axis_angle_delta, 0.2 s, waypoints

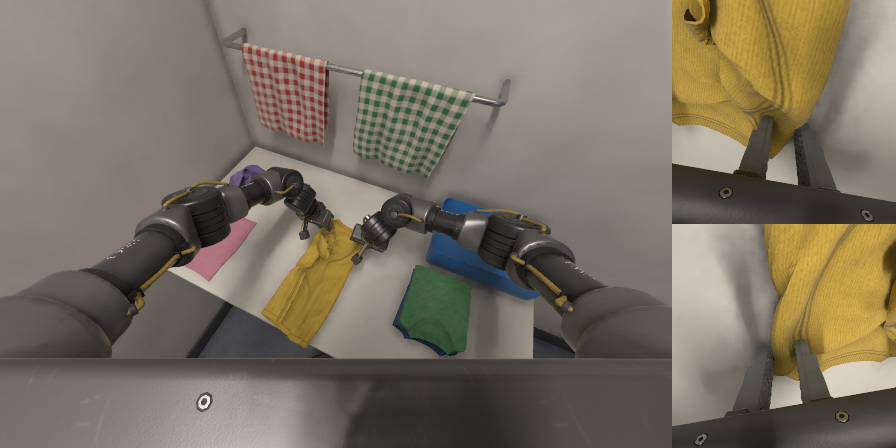R 539 -95 18, 32 8 -94, 32 93 19, 22. L 609 40 18, 15 -30 -94, 45 87 -20, 22. Base. Head 0 56. Camera 119 0 760, 56 0 -83, 0 -100 0

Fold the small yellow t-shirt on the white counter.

right position: 0.2 0.4 -0.3; rotation: 0.97 -0.26 0.00 1.9; gripper: 1.9
left position: -0.1 -0.4 -0.3; rotation: -0.88 0.47 0.00 2.3; gripper: 1.9
base: 0.0 0.0 0.0
